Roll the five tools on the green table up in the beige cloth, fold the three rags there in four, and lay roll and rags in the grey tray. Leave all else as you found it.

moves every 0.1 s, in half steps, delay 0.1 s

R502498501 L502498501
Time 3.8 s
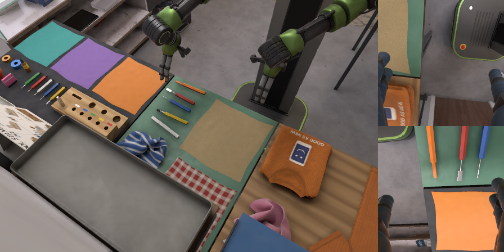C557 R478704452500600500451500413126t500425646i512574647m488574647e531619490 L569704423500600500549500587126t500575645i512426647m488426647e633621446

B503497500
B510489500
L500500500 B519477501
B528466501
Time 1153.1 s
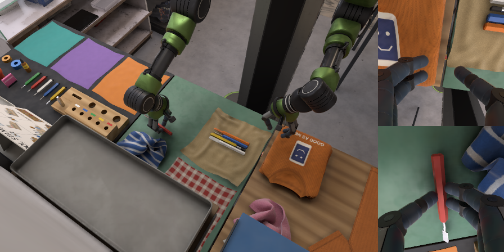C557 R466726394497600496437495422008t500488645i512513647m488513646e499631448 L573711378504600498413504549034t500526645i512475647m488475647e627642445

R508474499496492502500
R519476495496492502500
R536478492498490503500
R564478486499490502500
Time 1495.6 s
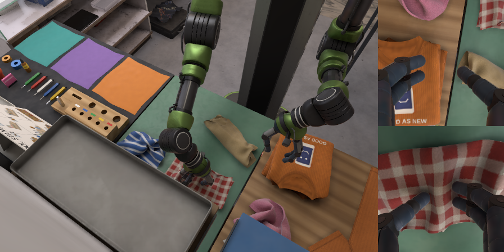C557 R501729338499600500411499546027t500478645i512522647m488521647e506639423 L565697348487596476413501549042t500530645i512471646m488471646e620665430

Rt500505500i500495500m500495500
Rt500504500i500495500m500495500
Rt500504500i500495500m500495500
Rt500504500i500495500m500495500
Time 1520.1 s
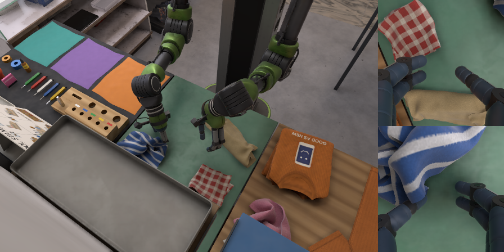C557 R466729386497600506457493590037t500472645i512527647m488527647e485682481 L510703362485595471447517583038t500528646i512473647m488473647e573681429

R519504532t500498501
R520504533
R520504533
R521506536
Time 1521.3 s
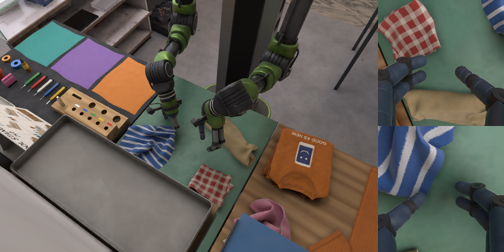C557 R476729401497600506457493590039t500471646i512527647m488527647e490685496 L510703362485595471447517583038t500528646i512473647m488473647e573681429

R502488511
R501480508
R501474506t500500499
R501470506
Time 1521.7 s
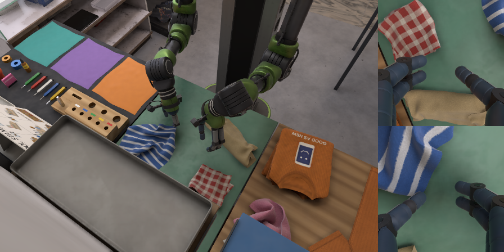C557 R476726402497600507457492590038t500471646i512527647m488527647e490685497 L510703362485595471447517583038t500528646i512473647m488473647e573681429

R499466504
R500460503
R500460503
R500470503
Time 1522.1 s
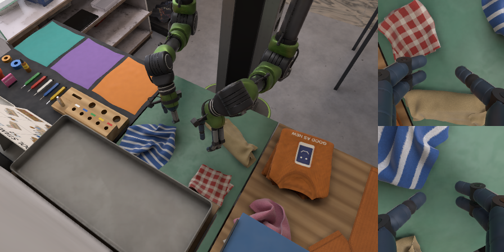C557 R476721403497600507457492590038t500471646i512527647m488527647e490685496 L510703362485595471447517583038t500528646i512473647m488473647e573681429

hold
hold
hold
R501500486497510500500t500501500i500499500m500499500
R503502470494522498500
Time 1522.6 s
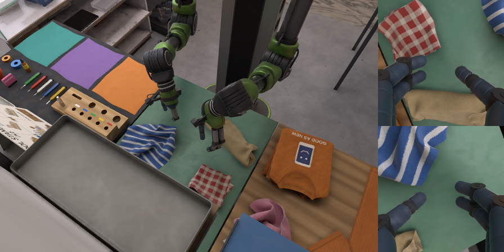C557 R476718403497600507457492590038t500471645i512527647m488527647e490685495 L510703362485595471447517583038t500528646i512473647m488473647e573681429

R503504460492530497500
R503506460492532497500t500501500
R502508464493532500500
R503512467493530500500
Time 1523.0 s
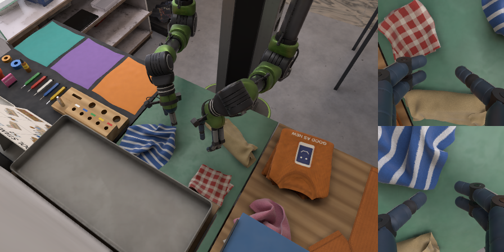C557 R476719397499600504471495595037t500472645i512526647m488526647e489684493 L510703362485595471447517583038t500528646i512473647m488473647e573681429

R502518471494522501500
R503526472
R503532477
R502538481
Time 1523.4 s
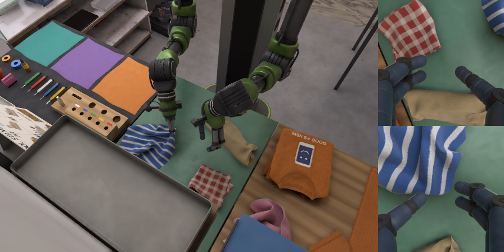C557 R477722390499600501485498599036t500473645i512526647m488526647e489684490 L510703362485595471447517583038t500528646i512473647m488473647e573681429

R500540490498500499500
R500538497
R499526502
R500512503
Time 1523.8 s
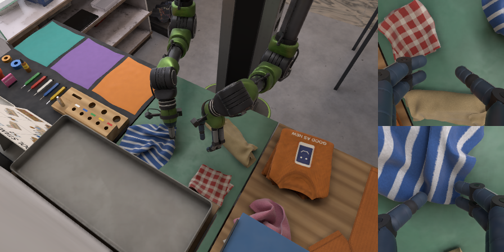C557 R477729388500600501485499599036t500473645i512526647m488526647e489684490 L510703362485595471447517583038t500528646i512473647m488473647e573681429

hold
hold
hold
R500506503t500504500i500496500m500495500
R502506501i500495500
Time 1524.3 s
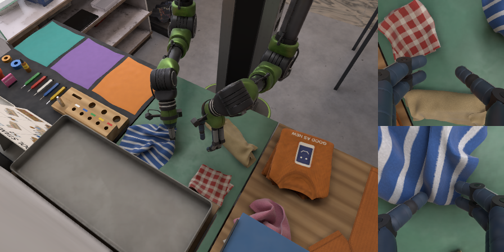C557 R477729388500600500485500599036t500473645i512526647m488526647e489684490 L510703362485595471447517583038t500528646i512473647m488473647e573681429

Rt500504500m500495500
R502506501t500504500i500495500m500495500
Rt500504500i500496500m500495500
R500506500i500496500m500495500
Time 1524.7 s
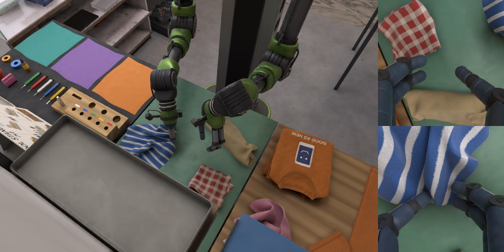C557 R477729388500600500485500599027t500477645i512521646m488521647e489684489 L510703362485595471447517583038t500528646i512473647m488473647e573681429

Rt500504500i500496500m500495500
R500506500i500496501m500495500
Rt500503501i500496501m500495500
R502506501t500503501i500496501m500495500
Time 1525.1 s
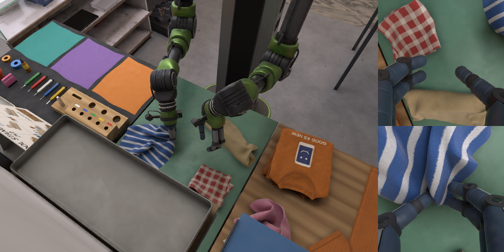C557 R477729387500600500485500599016t500482645i512516646m488514646e489684489 L510703362485595471447517583038t500528646i512473647m488473647e573681429

R502506501t500504500i500495500m500495500
R502506501t500505500i500495500m500495500
R502506501t500505500i500495500m500495500
R502506501i500495500m500494500
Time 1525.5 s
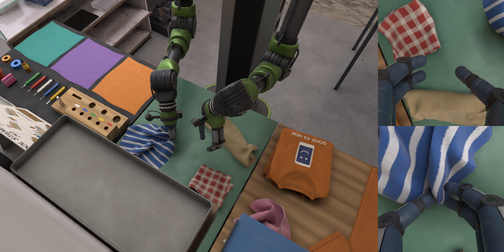C557 R477729387500600500485500599009t500485645i512512646m488511647e489684489 L510703362485595471447517583038t500528646i512473647m488473647e573681429

Rt500502500i500495500m500494499
R500508500t500499500i500495500m500493499
Ri500495500m500493499
Ri500494500
